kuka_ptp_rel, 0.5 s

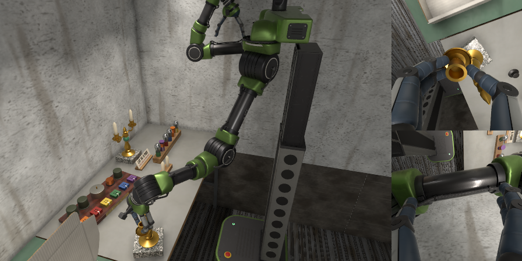R joints -3 75 131 -2 114 1, 269 -207 1615, 0 0 -100, 100 0 0, 126, tips 0 -75 146, 12 74 147, -12 74 147. L joints 57 27 71 39 -92 100, 440 656 1043, -1 1 -100, 90 -44 -1, 26, tips 0 23 144, 12 -20 146, -12 -21 146. Torso joints 830. Base. Camera 48 1271 1854, 24 -84 -49, -96 -27 -1

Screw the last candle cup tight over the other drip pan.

R: PTP_REL {A1 -0.22, A2 -0.02, A3 -0.06, A4 -0.13, A5 0.07, A6 0.13}
L: PTP_REL {A1 -4.11, A2 -5.91, A3 8.74, A4 -22.76, A5 18.79, A6 45.14}
L: GRIP(14.5)
L: SET_thumb({thumb_x 0.0, thumb_y -8.6, thumb_z -2.7})
L: SET_index({index_x 0.0, index_y 7.8, index_z -2.3})
L: SET_middle({middle_x 0.0, middle_y 7.1, middle_z -2.3})
